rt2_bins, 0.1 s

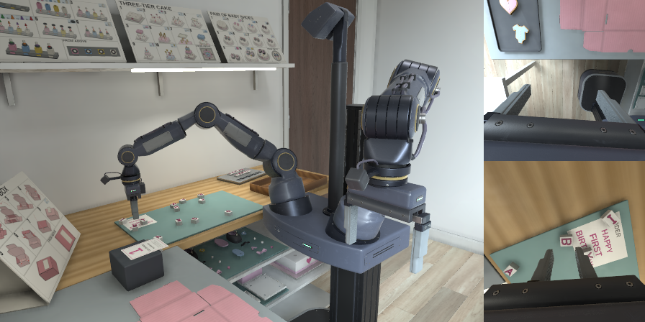R 573 -428 874, 0 0 -100, -20 -98 0, 36. L 421 463 1052, 0 0 -100, 0 -100 0, 110. Base. Camera 902 755 1339, -55 -80 -23, -82 58 -4

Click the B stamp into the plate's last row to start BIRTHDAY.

0 129 127 123 128 128 128 172 128 128 128 128 128 128 0 128 128 128
